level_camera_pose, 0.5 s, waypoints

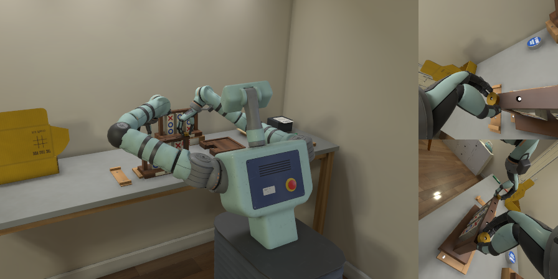R -100 556 1629, 0 100 -1, -92 -1 -39, 22, tips 13 22 105, 18 57 105, 3 57 106. L -285 557 1523, 0 100 0, 91 0 -41, 31, tips 13 -18 104, 18 -61 105, 3 -61 106. Base. Camera 1526, 1 34 94, 100 -2 0
R475639657500600499408499461022t500500500i500500500m500500500 L429639631500600500591500459031t500500500i500500500m500500500 B500500500

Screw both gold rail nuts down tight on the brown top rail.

R475639657499600499410499457005t501513497i499494498m501497498 L429639631500600500593500464030t501500500i500501500
